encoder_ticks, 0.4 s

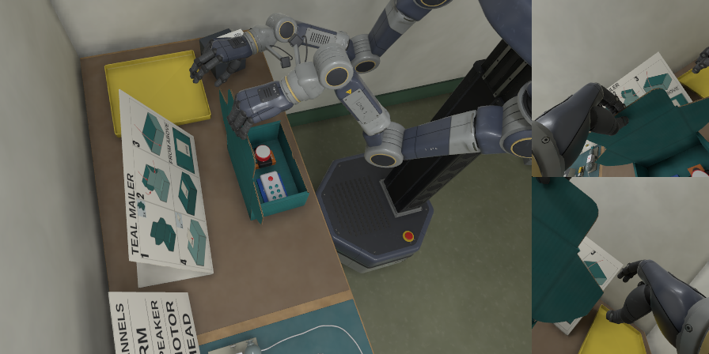R joints 28 22 -20 94 42 -37 -31, 644 -215 218, 69 17 -71, 69 17 71, 70, tips 15 5 125, 23 89 126, 6 89 126, -10 40 66, -22 39 60. L joints -33 52 5 88 -27 -85 17, 610 -7 312, 34 0 -94, -94 0 -34, 0, tips 16 -38 124, 24 -51 125, 4 -51 125, -13 -51 122, -28 -55 109. Torso joints 594. Base. Camera 735 460 1058, -17 -39 -90, -96 28 6
2365,2297,1817,3113,2521,1624,1698,70,15,5,125,23,89,126,6,89,126,-10,40,66,-22,39,60,1671,2634,2102,3047,1738,1077,2238,0,16,-38,124,24,-51,125,4,-51,125,-13,-51,122,-28,-55,109,594,0,0,2048

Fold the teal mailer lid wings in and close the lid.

2365,2296,1817,3113,2521,1624,1698,70,15,4,125,23,90,126,6,89,126,-10,40,66,-21,39,59,1662,2555,2079,3124,1707,1148,2268,0,18,-66,111,20,-37,119,5,-46,122,-12,-46,120,-27,-55,109,594,0,0,2048
